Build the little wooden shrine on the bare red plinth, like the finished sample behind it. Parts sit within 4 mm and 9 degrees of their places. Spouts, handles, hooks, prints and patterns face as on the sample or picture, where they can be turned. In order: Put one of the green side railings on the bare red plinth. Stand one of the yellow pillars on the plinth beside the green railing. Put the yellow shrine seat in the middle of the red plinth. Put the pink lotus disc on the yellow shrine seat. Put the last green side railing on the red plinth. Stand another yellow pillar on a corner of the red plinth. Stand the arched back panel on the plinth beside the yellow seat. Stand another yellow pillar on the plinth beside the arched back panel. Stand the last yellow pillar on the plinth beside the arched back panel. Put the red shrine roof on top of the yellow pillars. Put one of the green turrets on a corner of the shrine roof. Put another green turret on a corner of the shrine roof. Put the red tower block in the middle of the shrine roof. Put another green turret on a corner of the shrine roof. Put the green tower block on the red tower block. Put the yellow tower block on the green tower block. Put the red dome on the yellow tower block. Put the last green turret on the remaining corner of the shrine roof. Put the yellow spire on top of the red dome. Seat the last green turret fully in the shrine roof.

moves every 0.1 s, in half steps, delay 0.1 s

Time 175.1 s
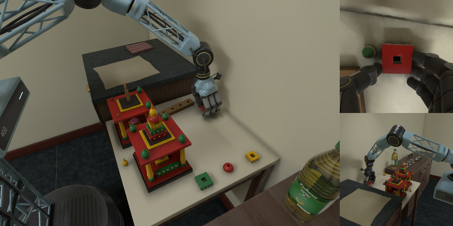C539 R533643434508600502550497414054t500461676i530538678m500538678r470534678e433508425

R466436489r500499500e464438503
R442432481e450422503
R424428477500498500500e438408499
R416426471
R412430470
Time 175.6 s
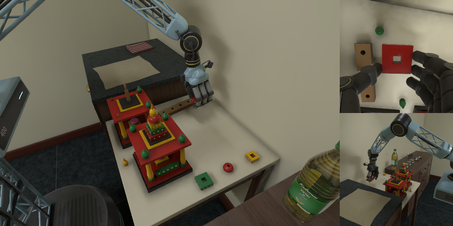C539 R519625430509600503551498414054t500461676i530538678m500538678r470533678e422489425

R410432470
R410432470
R410432470
R410434470
R408434470e418430473
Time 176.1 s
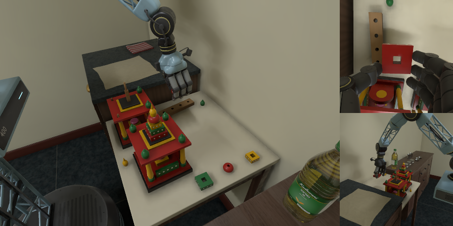C539 R496607422510599503551497414054t500461676i530538678m500538678r470533678e403465419

R408434470
R408436470
R410436470
R410436470
R410436470
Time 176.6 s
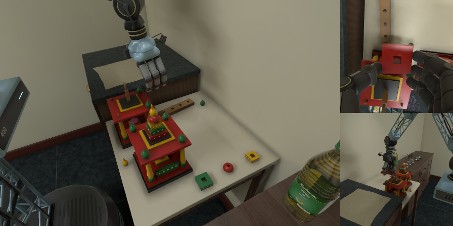C539 R470588413510599503551497414054t500461676i530538678m500538678r470533678e376442404

R414442471
R420448473
R426458477e435462435
R432466479
R448486483
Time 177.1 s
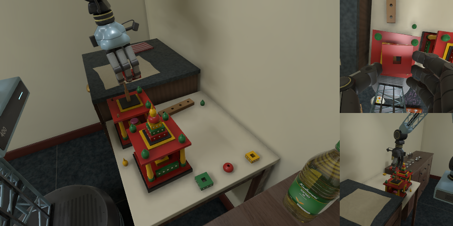C539 R449575406510599503551497414054t500461676i530538678m500538678r470533678e358429385

R468510487
R486524496
R496524500
R500516498
hold
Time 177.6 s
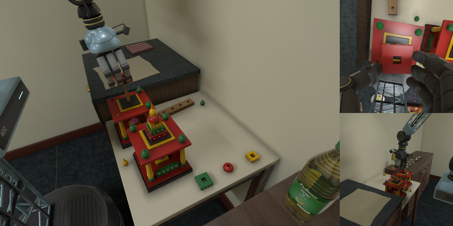C539 R444579405509600502551497414054t500461676i530538678m500538678r470533678e357429384

hold
hold
hold
R502502502500504500500
R502506504500510498500
R502508504498512496500
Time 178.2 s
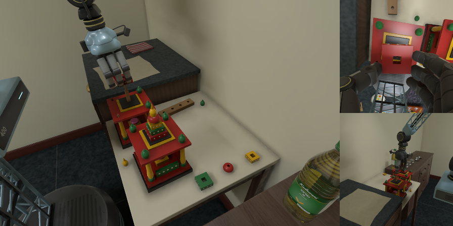C539 R445580405509600502549497413054t500461676i530538678m500538678r470533678e357430386

R500510502498512496500
R500522500500508498500
R500532500500504498500
R502534498
R498530500500502500500
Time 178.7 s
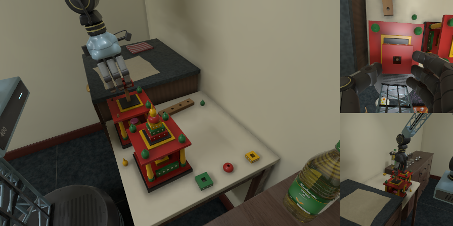C539 R445586405512599500542495410054t500461676i530538678m500538678r470533678e359432392

R500522500
R500518500
R500524500
R500536502
R500546502
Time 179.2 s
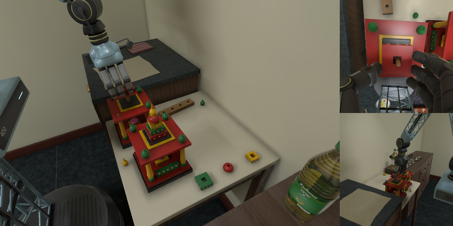C539 R445591405511599500542495409054t500461676i530538678m500538678r470533678e362434396

R498548502
R500538502
R500526500
hold
R500502500
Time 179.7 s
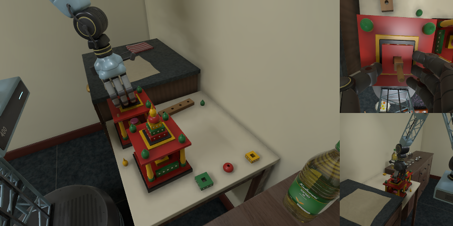C539 R445602406511599500542495409054t500461676i530538678m500538678r470533678e370439401

R500500500
hold
Rt500506499i500495499m500495499
Rt500502500i500498500m500498500
R500498500t500499500i500501500m500501500
Rr500501500
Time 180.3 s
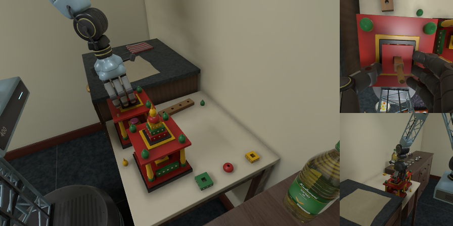C539 R445602406511599500542495409056t500460676i530539678m500539678r470533678e370438401

Rt500499500i500501500m500501500r500502500
Rt500499500i500501500m500501500
R500496500t500497500i500503500m500503500r500504500
R500480500500496500500t500494500i500506500m500505500r500508500
R500462500500492500500i500504500r500508500
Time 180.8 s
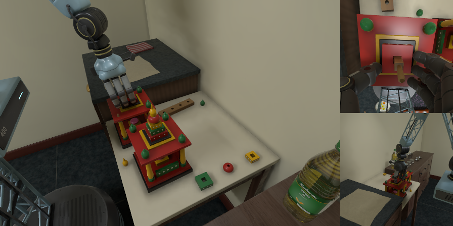C539 R445601406511599500543495410062t500457676i530542678m500542678r470538678e369438400

R500452500500484500500i500502500m500502500
R504456500500474500500t500502500i500498500m500498500r500498500
R514468506498470502500t500507500i500494500m500494500r500493501
R524480510498470502500t500510500i500491500m500491500r500489501
R530492515498468502500t500511500i500489500m500489500r500495500
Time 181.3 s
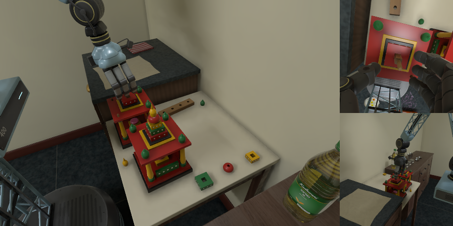C539 R447591407511599502561495421057t500460676i530539678m500539678r470536678e366434392

R532498515500464502500t500505500i500495500m500495500r500495500
R534502515500462500500t500505500i500495500m500495500r500497500e530508507
R532506515500462500500i500499500m500499500r500497500
R528506514500462500500t500501500i500498500m500499500
R528506512500462500500t500502500m500499500r500498500
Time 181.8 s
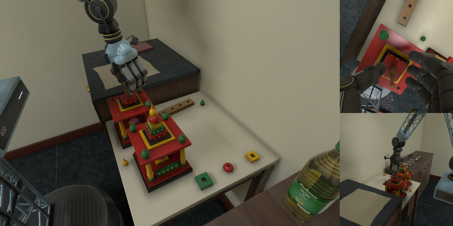C539 R455592411508600504583495444043t500467676i530532678m500532678r470531678e373435393

R528508512498462500500t500501500i500498500m500498500r500499500
R526508514498462500500
R526508514500462502500m500499500r500501500
R526506510500462502500
R526508510498464500500
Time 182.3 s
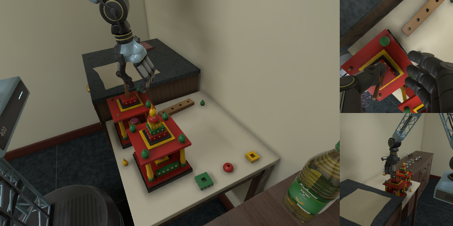C539 R462594415505600506598496480040t500468676i530530678m500531678r470530678e383438394

R526508512498464498500
R524508510500462500500
R524508510500462500500
R524508510498462500500
R524506512498462500500
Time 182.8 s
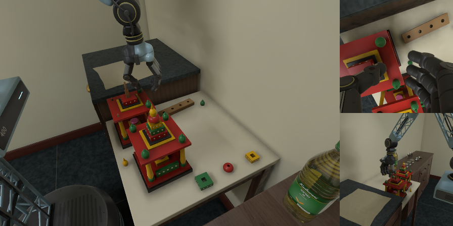C539 R469596418503600506599496515040t500468676i530530678m500531678r470531678e391441394

R524508510498462500500
R524508510500464500500
R524508512500464498500
R524508512500462498500
R524510512498462500500e524516504
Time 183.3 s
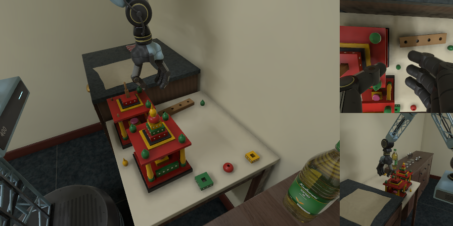C539 R475598421502600506588496548040t500468676i530530678m500531678r470531678e398445393

R526510510498462500500e524516506
R524510512498462498500
R524508510500464498500
R526508512500464498500
R526510512500462498500
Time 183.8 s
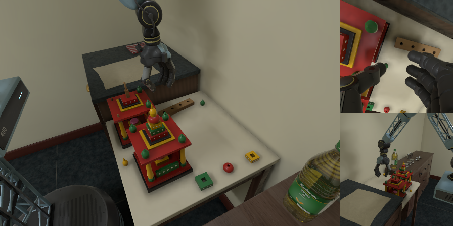C539 R481601424500600505568496573040t500468676i530530678m500531678r470531678e403448394

R526512514498462498500
R528512512498462500500
R528510514500462498500
R528512512500462498500
R530512515500462498500
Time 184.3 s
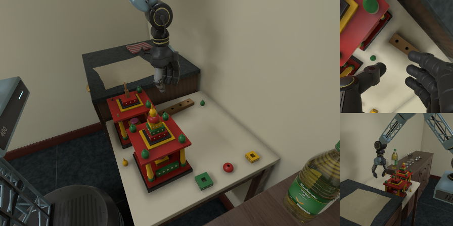C539 R488604428500600504538496592040t500468676i530530678m500531678r470531678e411453393

R534512517500464498500
R536514517500464498500
R542516521500464498500
R554524527500470498500
R567530533500478498500e546554521
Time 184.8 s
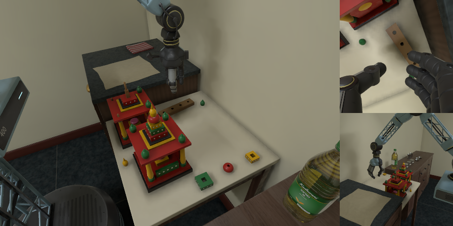C539 R500608434500600503503497600040t500468676i530530678m500531678r470531678e422462393

R579536539500488498500
R585540545
R589544546
R587548544
R577550539
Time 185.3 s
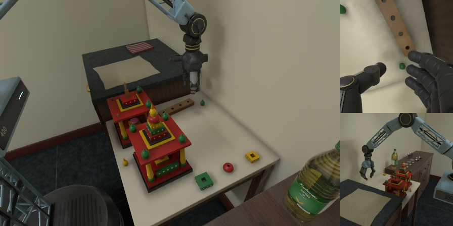C539 R522619445500600503497497600040t500468676i530530678m500531678r470531678e437483401

R565552533
R544552521
R524552510
R508540504
R502526500
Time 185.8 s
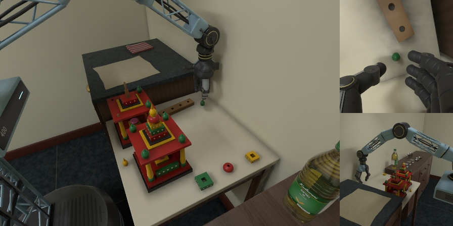C539 R532633450500600503498497600040t500468676i530530678m500531678r470531678e445501404

R500512498
R500504498
R500500500
hold
R500502500
R498516500
R496534500
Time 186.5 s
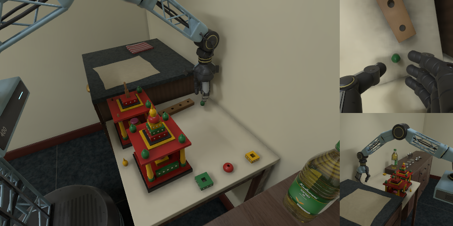C539 R533635450501600503498497600040t500468676i530530678m500531678r470531678e446502404

R496546500500498502500
R498546500t500502500i500498500m500498500r500498500
R500534500t500505500i500494500m500495500r500494500
R500520500t500509500i500491500m500491500r500491500
R500508500t500511500i500490500m500489500r500489500
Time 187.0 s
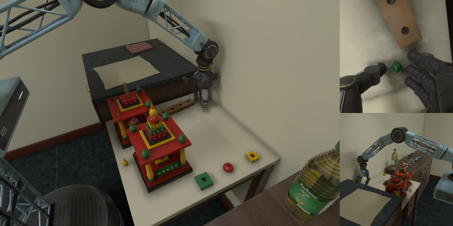C539 R532645450500600503497497600034t500470676i530527678m500527678r470527678e448509405

Rt500512500i500489500m500489500r500489500
Rt500502499i500498499m500499499r500498499
Rt500503498i500500499m500498498r500500499
Rt500505497i500500499m500496498r500500499
Rt500505498
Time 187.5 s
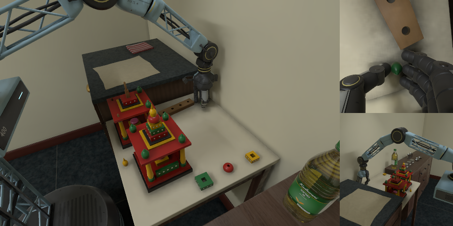C539 R532646450500600503497497600021t500478675i530519677m500522678r470519678e448509405

Rt500505499i500498500m500494499r500498500
hold
hold
R500496500i500499500m500493498r500499500
R500478500t500505499i500499500e490484504
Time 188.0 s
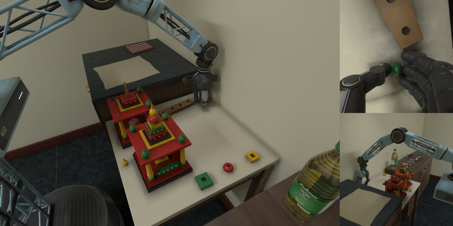C539 R532646450500600503497497600020t500479675i530517677m500522679r470517677e448509405

R500456500m500492498r500499500
R496432500
R488424498500502500500
R468422495t500505498i500499499r500499499
R444426495500502500500
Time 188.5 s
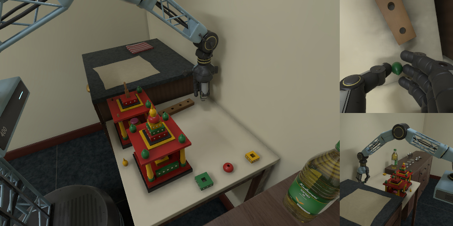C539 R530631450500600504498496600020t500479676i530516677m500522679r470516677e443495404

R422434493500502500500
R406442490
R398450490500502502500
R396454488500504502500e430416495
R394456486
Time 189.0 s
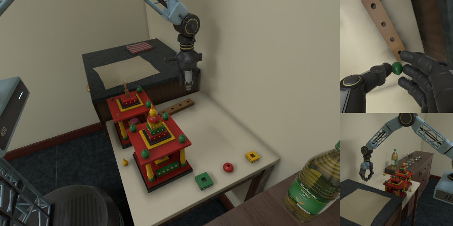C539 R507615448501600504499496600020t500480675i530515676m500522679r470515676e426470401

R394456484498502502500
R396456478498504502500
R398456474
R398456470500502502500i500500501m500491497
R401458466500502502500
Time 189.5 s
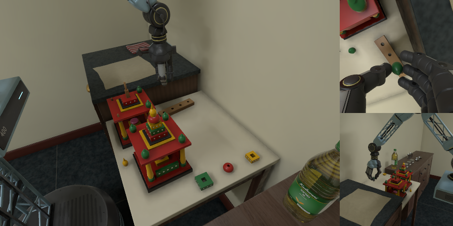C539 R480604442501600504502496600020t500480675i530515676m500522679r470515676e407451395

R403458460498504502500
R403456456498504502500
R405456452
R407458446500502502500
R409460444
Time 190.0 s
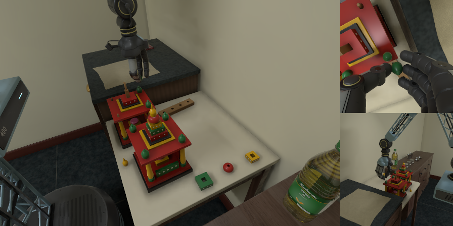C539 R456593432501600504505496600020t500480675i530515677m500522679r470515676e391438385

R411464444498502502500
R415476449498504502500
R425490455
R445512465
R464534477
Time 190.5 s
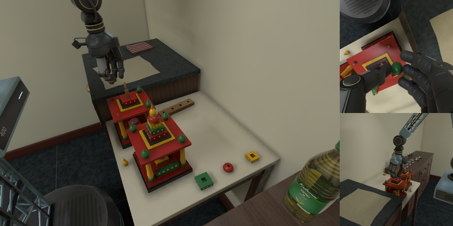C539 R432586417502600504507495600020t500479675i530515677m500522679r470515676e371427369

R482554490e521512530
R494558496
R500544500
R502528498
R500512500
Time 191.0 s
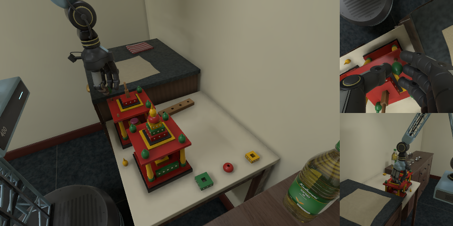C539 R429598415501600504507496600020t500479675i530515677m500522679r470515676e378431376

R498504500
hold
hold
R502508500496502502500
R504518498494502504500
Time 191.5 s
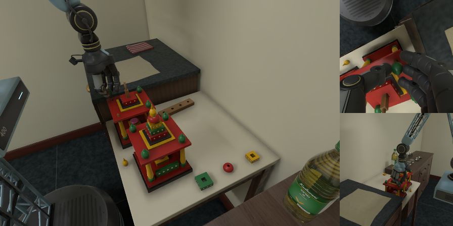C539 R428599415501600504507496600020t500479675i530515677m500522679r470515676e379431378

R504522498
R502518498498500500500
R500514498498500500500
R500514500
hold
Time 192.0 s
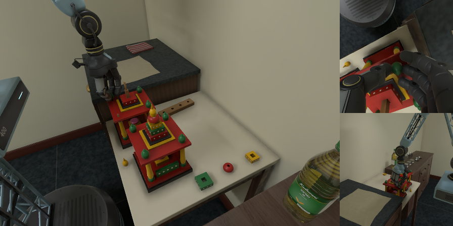C539 R429604414499600500508500600020t500480675i530515677m500522679r470515676e383434382

R500502500
hold
hold
Rt500503500m500493498
R500498500t500501500m500497499
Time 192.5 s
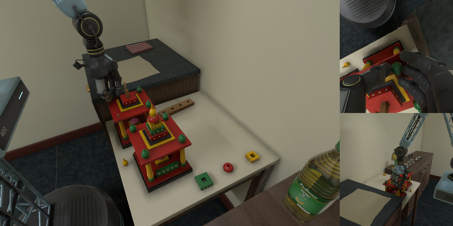C539 R429605415499600500508500600020t500479675i530515677m500522679r470515676e383434382

Rt500499500m500501500
Ri500501500r500501500
Ri500502500m500501500r500502500
Rt500499500m500501500r500502500
Rt500497500i500504500m500503500r500504500
R500496498t500493500i500508501m500505500r500507501
R500480498t500495499i500508500m500503499r500507501
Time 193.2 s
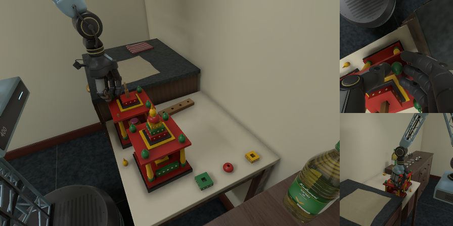C539 R429604415499600500508500600026t500476676i530518677m500525679r470518676e382434382

R498462498t500497500i500506500m500500499r500506501
R488460496i500503500
R478470490
R480488478500500500500
R487504468
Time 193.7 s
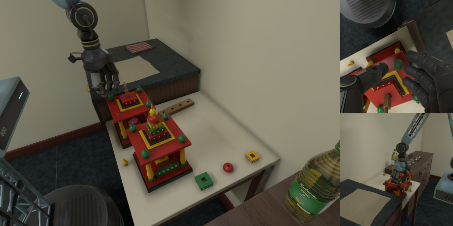C539 R426597413499600500508500600032t500472676i530525678m500527678r470525678e375430375

R494520476
R498528490
R500528498
R500522500
R500514500r500502501
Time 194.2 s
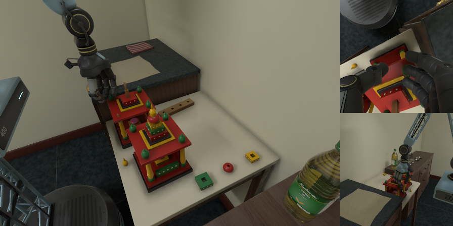C539 R425602409499600500508500600030t500472676i530525678m500525677r470524677e379431377

Rm500501501r500504502
hold
Rr500506503
R500504500m500503501r500507503
R500484500r500508503
R500458500m500503501r500508503
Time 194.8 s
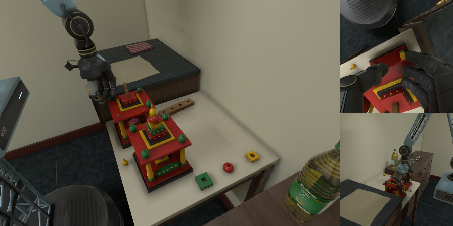C539 R425602409500600501508499600030t500472676i530525678m500525678r470523677e378431376

R500426500500504500500m500501501r500504501
R502406498500508500500m500499500r500498499
R506408496500510500500
R512420490498510502500t500498500i500502500m500501499r500499499
R524434482498510502500t500495500i500506500m500505499r500503499
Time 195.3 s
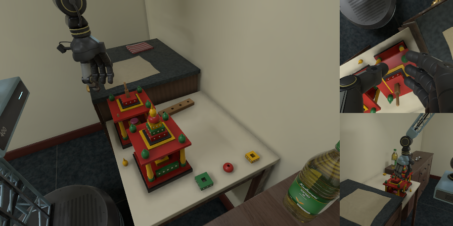C539 R425582408500600501514499599032t500472676i530525678m500526678r470528679e363425361

R536446473500510500500t500491500i500509500m500508500r500507500
R553456461500512500500t500489500i500511500m500510500r500510500
R567462449498514500500t500488500i500511500m500511500r500511500
R581470441498516500500i500508500r500509500
R585478435500518500500m500505500r500505500
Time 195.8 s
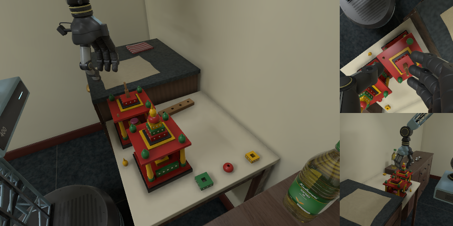C539 R439569398500600501524500597056t500460676i530539678m500539678r470539678e362424356

R587486433500520500500
R587490433498520500500
R587494433498520500500
R589496434498520500500e552514523
R589498434500522498500e556516523
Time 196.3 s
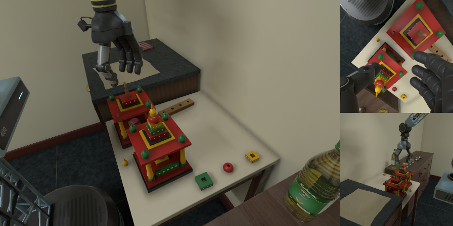C539 R462565381499600501542500591062t500456676i530541678m500542678r470542678e374427360

R587500435500522498500
R587502431498522498500
R587506431498522498500
R587512435500522498500
R587516435500522498500
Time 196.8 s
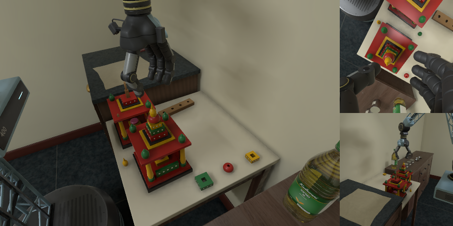C539 R486566363499600501559500580062t500456676i530541678m500542678r470542678e392433364

R585524435498522500500
R579530439498522500500
R573536447500520498500
R563540451500518498500
R553550459500516498500
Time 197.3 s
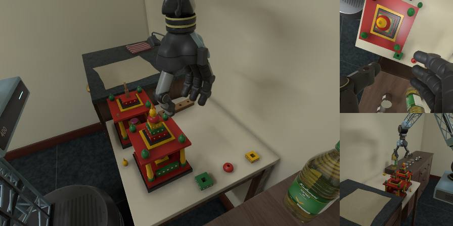C539 R505573349499600501573501569062t500456676i530541678m500542678r470542678e409442365

R547562465500516498500
R538572473500516498500e558546505
R530580479500514498500
R520590484498516498500
R514600488498516498500
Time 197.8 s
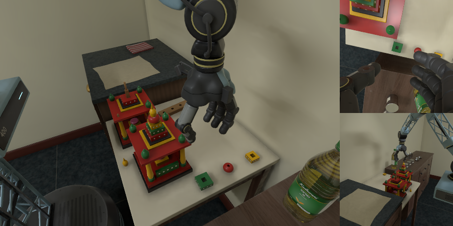C539 R518592340499600501583501556062t500456676i530541678m500542678r470542678e429457365

R510606494500516498500
R506608498500516498500
R502606498500514498500e548556507
R498604500500512498500
R498590502500510498500
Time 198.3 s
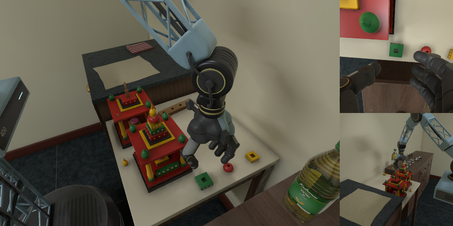C539 R520620338499600500590501543062t500456676i530541678m500542678r470542678e443472365

R498572500500508500500
R500548500
R500530502500502498500
R500512500
hold
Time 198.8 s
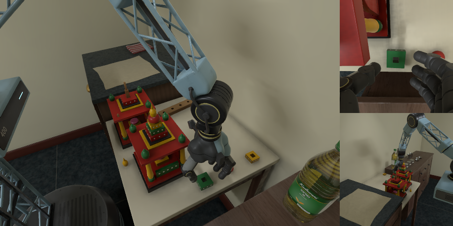C539 R519635338499600500592500539062t500456676i530541678m500542678r470542678e448479365

hold
hold
R498516502
R498532502t500502500i500499500m500499500r500498500
R498542502t500505500i500495500m500495500r500495500
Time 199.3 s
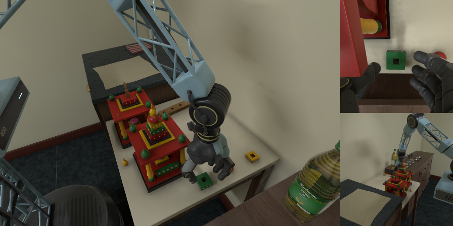C539 R519639338500600500592500539062t500457676i530541678m500542678r470541678e449481365

R498542502t500509500i500492500m500492500r500491500
R500532500t500511500i500489500m500489500r500489500
R502520498t500512500i500489500m500488500r500488500
Rt500502500i500499500m500499500r500499500
R498502500t500503499i500501500m500499500r500500499
